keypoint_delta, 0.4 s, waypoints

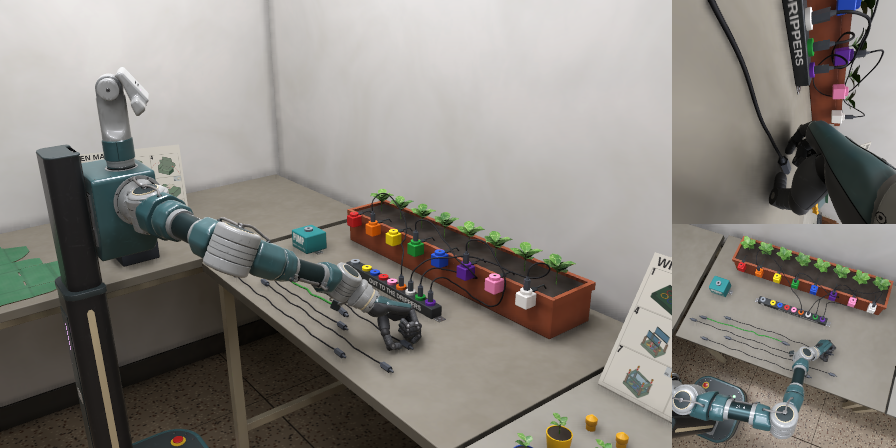R 141 835 1370, 36 74 -56, 83 1 56, 17, tips 17 25 106, 17 69 107, 6 44 75, -10 40 66, -22 40 59. Base. Camera 836, -1 35 94, 100 4 0

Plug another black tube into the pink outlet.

R500502500506500503494500495t500505500i500494500m500500500r500500499l500500500 B500500500
